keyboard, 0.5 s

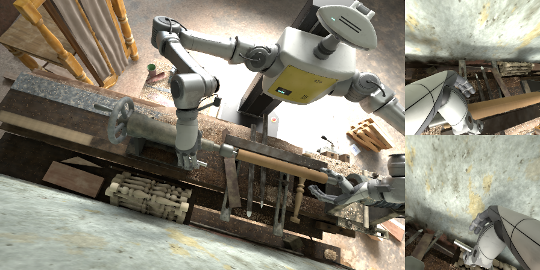R 55 650 139, 29 93 -24, -25 -17 -95, 49, tips 13 18 134, 25 84 135, 6 84 135, -11 84 131. L 510 695 67, -53 57 63, 19 -64 74, 64, tips 12 -11 134, 25 -91 136, 6 -91 135, -11 -92 131. Camera 1717, 11 95 31, 99 -11 0

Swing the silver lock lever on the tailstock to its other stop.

R> d9 f29 s8 x9 thumb 1 4 0 index 0 -5 0 middle 0 -4 0 ring 0 -5 0 L> a16 f23 w19
